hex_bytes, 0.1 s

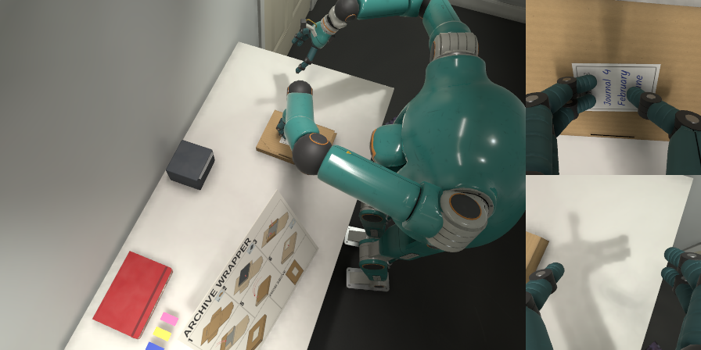R 102 1101 990, -56 83 0, 0 0 100, 105, tips 0 -62 145, 12 60 147, -12 60 147. L 84 1195 726, -1 100 1, 92 1 -38, 31, tips 0 23 143, 12 -25 145, -12 -26 145. Base. Camera 1239, -2 90 44, 100 2 0

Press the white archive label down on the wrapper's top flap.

8008008008008008002978008008008008008008008008007FF7F88008008008008D180081B8018007EE8008007EF800800800800
